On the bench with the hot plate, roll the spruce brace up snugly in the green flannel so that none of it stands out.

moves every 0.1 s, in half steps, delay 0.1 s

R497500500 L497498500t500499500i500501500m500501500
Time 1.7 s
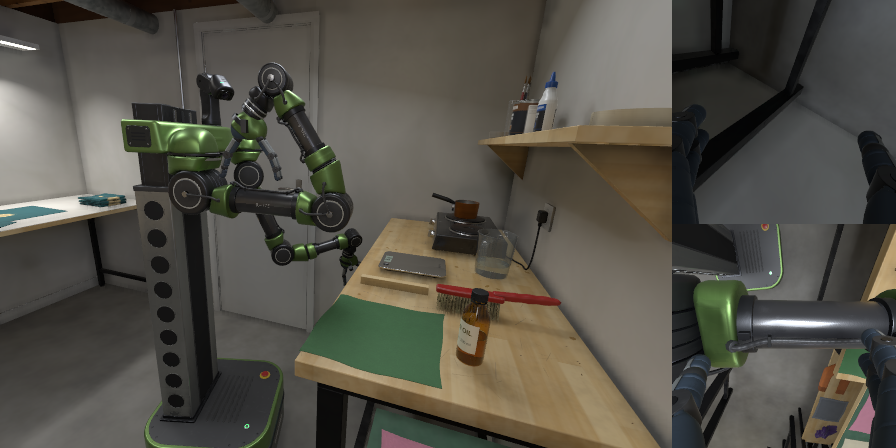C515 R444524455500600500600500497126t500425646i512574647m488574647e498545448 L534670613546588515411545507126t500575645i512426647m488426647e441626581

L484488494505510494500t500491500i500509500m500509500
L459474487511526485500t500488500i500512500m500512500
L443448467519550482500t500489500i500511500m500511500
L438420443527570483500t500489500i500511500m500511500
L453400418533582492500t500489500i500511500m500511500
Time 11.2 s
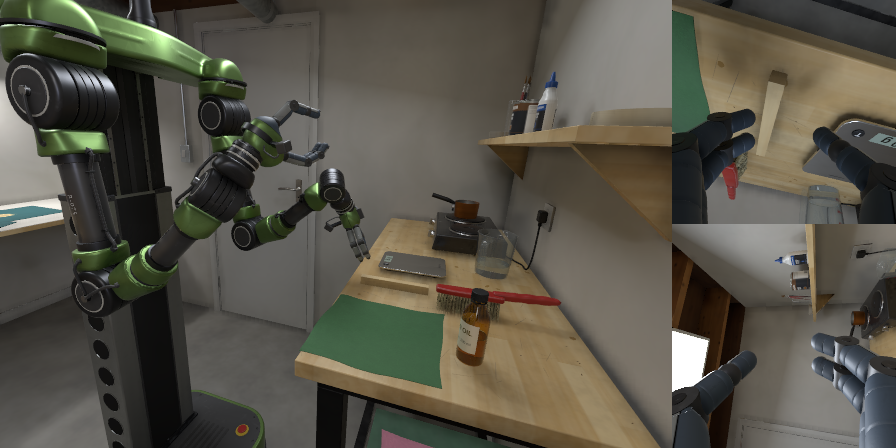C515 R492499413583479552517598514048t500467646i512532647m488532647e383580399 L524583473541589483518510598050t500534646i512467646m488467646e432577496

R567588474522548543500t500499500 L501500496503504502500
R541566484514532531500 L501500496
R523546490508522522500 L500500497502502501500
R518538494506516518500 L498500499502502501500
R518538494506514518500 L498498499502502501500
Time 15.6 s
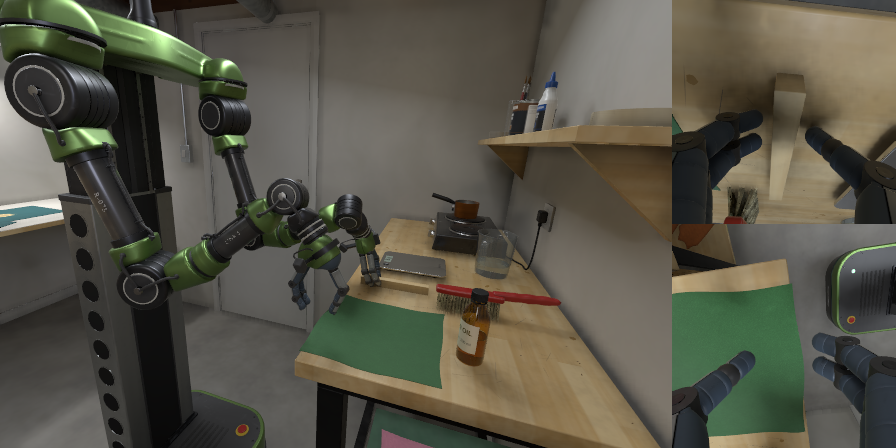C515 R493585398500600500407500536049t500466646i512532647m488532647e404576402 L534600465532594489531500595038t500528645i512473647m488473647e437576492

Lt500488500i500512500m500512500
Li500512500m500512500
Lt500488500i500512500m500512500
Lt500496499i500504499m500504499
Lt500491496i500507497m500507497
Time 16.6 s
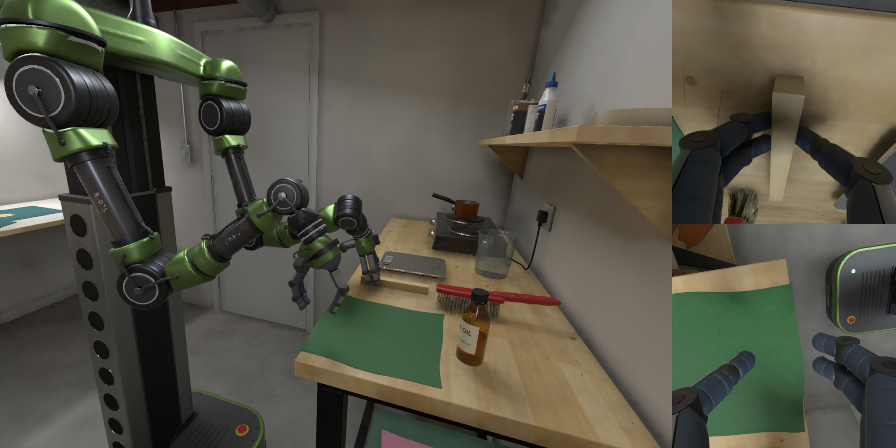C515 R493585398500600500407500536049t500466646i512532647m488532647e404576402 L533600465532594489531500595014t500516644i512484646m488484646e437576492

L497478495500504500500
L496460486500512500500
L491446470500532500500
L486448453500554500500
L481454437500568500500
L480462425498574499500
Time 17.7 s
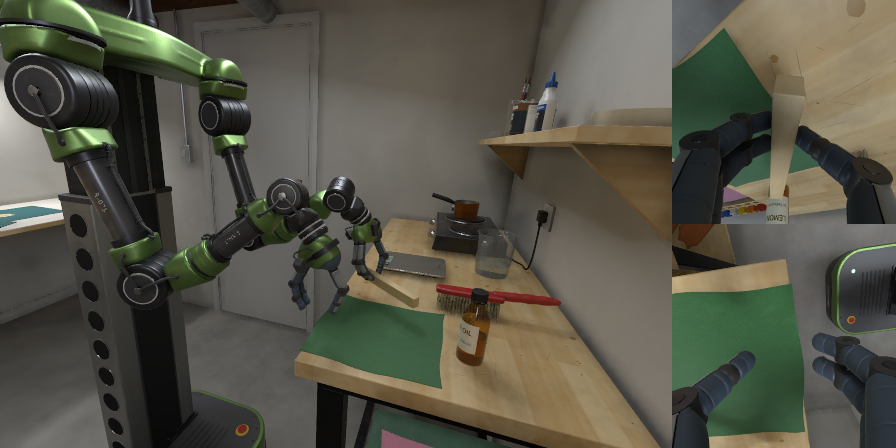C515 R493585398500600500407500536049t500466646i512532647m488532647e404576402 L528587442517594471586500550014t500516644i512484646m488484646e437575489

R497498500 L481504427498574499500
L484508436498574499500
L485512445500574500500
L489518453498572499500
L491528463497566500500
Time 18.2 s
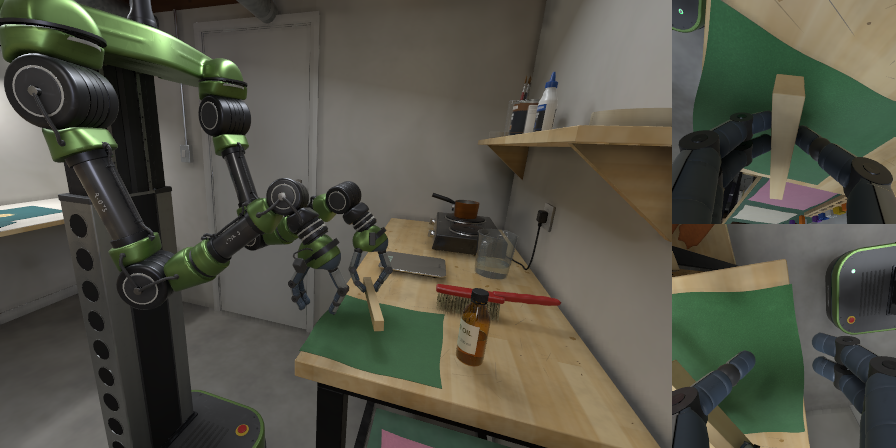C515 R493585398500600500407500536049t500466646i512532647m488532647e404576402 L524588427501594466600500502014t500516644i512484646m488484646e440574487

L494540475497546500500
L496546486
L497542495
L496532499
L497518500
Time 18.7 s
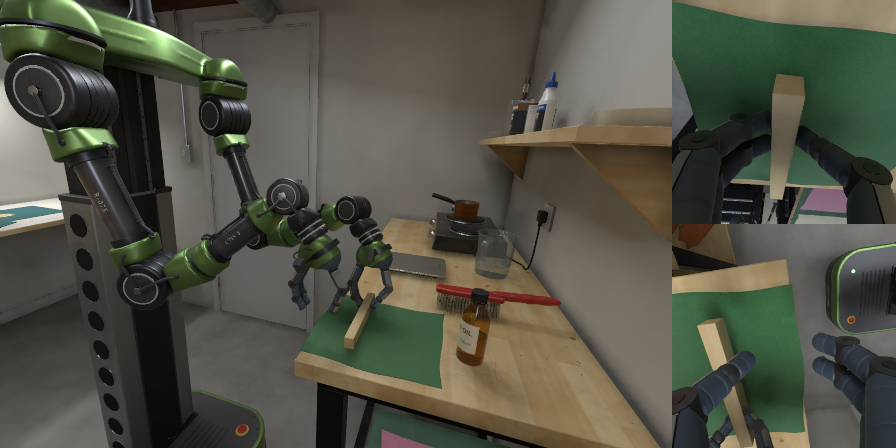C515 R493585398500600500407500536049t500466646i512532647m488532647e403576402 L522597421488594468594500466014t500516644i512484646m488484646e442573487

hold
hold
hold
hold
R501502498498500496500t500501500i500499500m500499500 Lt500493498i500507498m500507498
R504506498496500489500t500509498i500493499m500493499 Lt500499500i500501500m500501500
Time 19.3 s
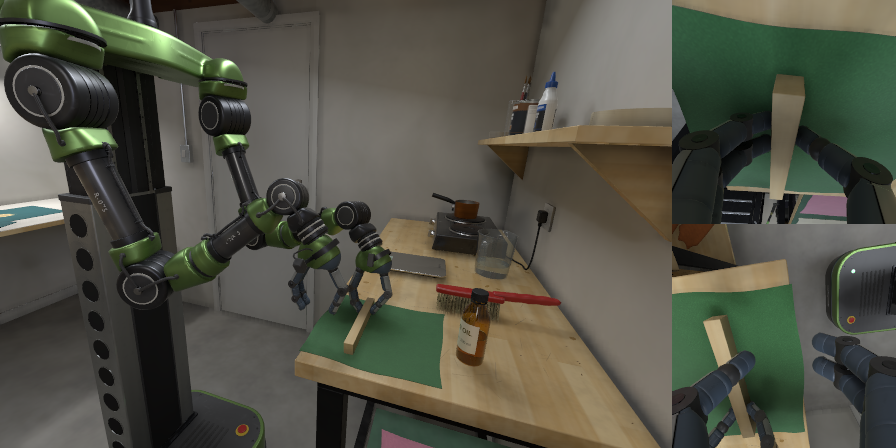C515 R493585398500600500407500536049t500466646i512532647m488532647e403576402 L522600421488594467594500466014t500516644i512484646m488484646e441573487

R505510497494500485500t500503500i500496500m500496500 Lt500502500i500498500m500498500
R505512497494500485500t500509499i500493499m500493499 L497494500t500503500i500497500m500497500
R505512497494500485500t500519494i500485496m500485496 L496482502t500503500i500496500m500496500
R508512496494500485500t500500501i500500501m500500501 L495466503502500497500t500508500i500492500m500492500
R508512496494500485500i500504501m500504501 L488456509507498488500t500510500i500491500m500491500
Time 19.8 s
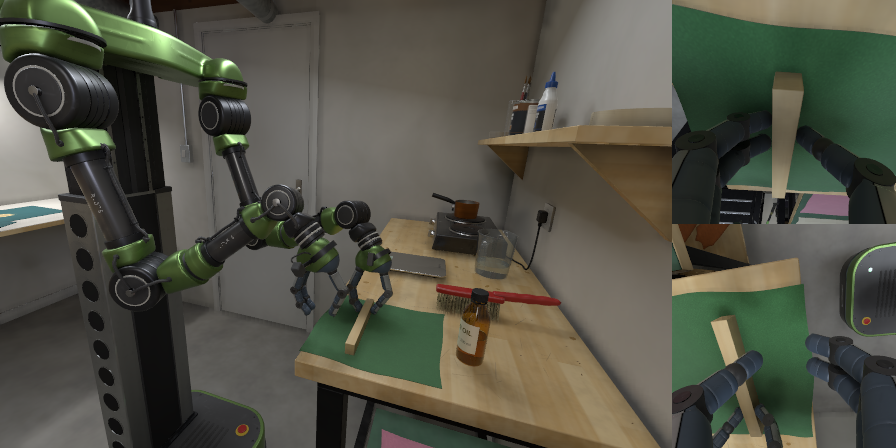C515 R495587397509600496407510536031t500476644i512524646m488524646e399577402 L522599421488594467594500466021t500519645i512481647m488481647e441573487

R508512496494500485500t500489503i500508502m500508502 L480450512510496477500t500508500
R505512497494500485500 L471458521514492470500
R505512497494500485500 L467470525514492466500i500498500
R505510497495500483500 L465486528514492466500m500499500
R507512498495500483500 L465498528514492466500
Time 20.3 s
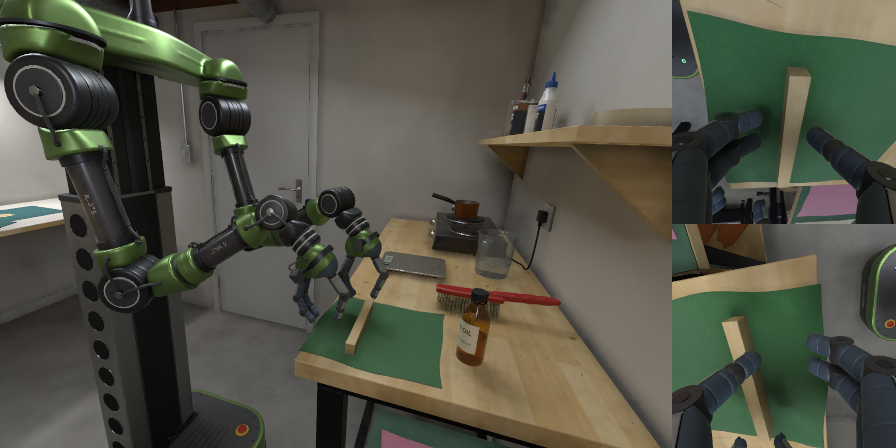C515 R497590396520598492409521535039t500471645i512528647m488528647e393579402 L519590424505597474594487469039t500529645i512473647m488473647e435576489

R508512496494500485500 L466510527514492466500
R508514496494500485500 L469518524516492467500
R508512496494502485500 L476522517514492470500
R507512498494502485500 L484522510510494477500
R504508498496500489500 L492516507506498487500
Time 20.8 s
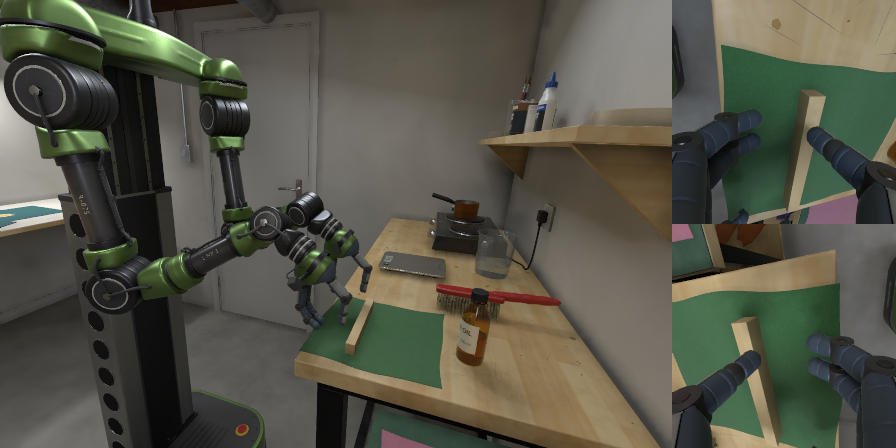C515 R499593395531594488412533535039t500471645i512528647m488528647e387580402 L513592430530594486590467472039t500529645i512472647m488472647e421579496

hold
L499502502
hold
hold
hold
hold
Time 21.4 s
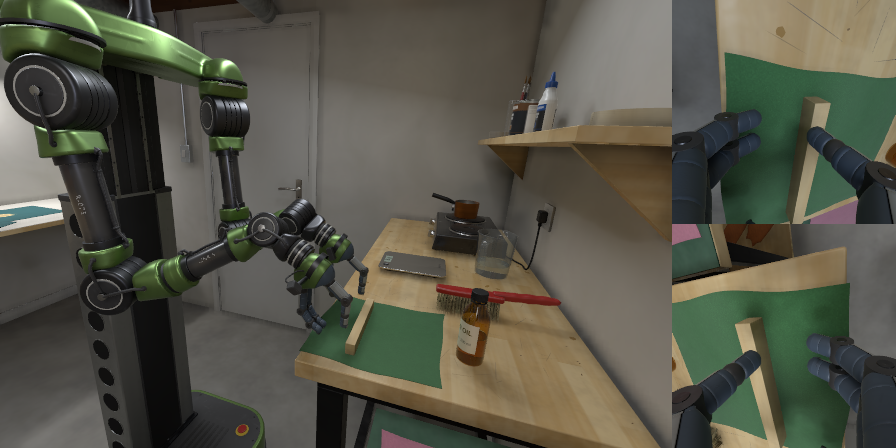C515 R500594395535593486414538534039t500471645i512528647m488528647e385580402 L512594430536593489588462472039t500529645i512472647m488472647e419580498

R498498503
hold
hold
hold
R453514514494502485500 L453514514496498486500
R416532526489502471500 L416532526491498470500
